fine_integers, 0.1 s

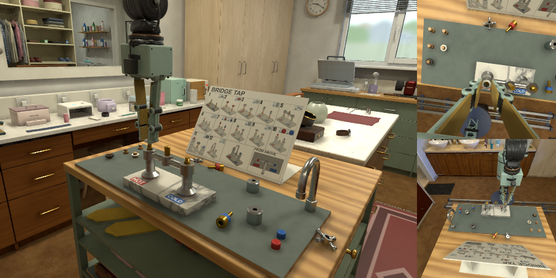R 805 -84 1031, 0 1 -100, -1 -100 -1, 25. Camera 323 -681 1257, 75 59 -30, 63 -78 4
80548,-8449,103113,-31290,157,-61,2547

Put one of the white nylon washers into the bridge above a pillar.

80592,-8566,102905,-31392,101,63,1617
